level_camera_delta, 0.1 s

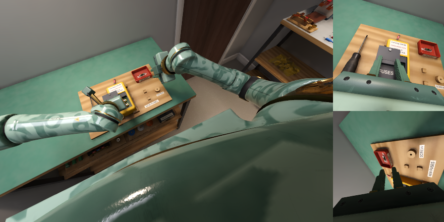R -58 413 383, -52 74 42, 30 62 -72, 20. L -253 443 250, -37 65 67, 87 0 49, 35. Camera 536, 0 91 41, 100 0 0

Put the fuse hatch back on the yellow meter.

R500500500 L529507509500500500465
